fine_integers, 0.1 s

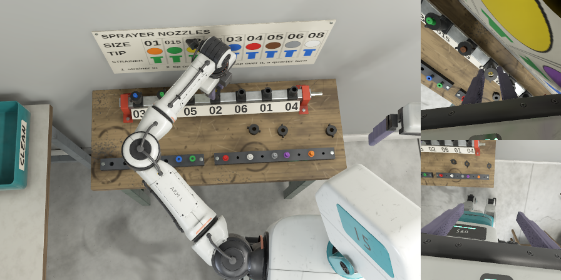R 300 -100 494, 0 0 -100, 0 -100 0, 128. L 526 306 125, 0 0 -100, 84 -54 0, 30. Base. Camera 46 279 1399, 25 2 -97, 6 -100 -1
29999,-9995,49413,-31406,-3,7,12800,52571,30583,12497,27560,15069,-37,3045,0,0,0

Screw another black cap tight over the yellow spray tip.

30000,-9993,49415,-31406,-3,7,12800,52508,30575,11911,27562,15071,-44,2054,0,1,3
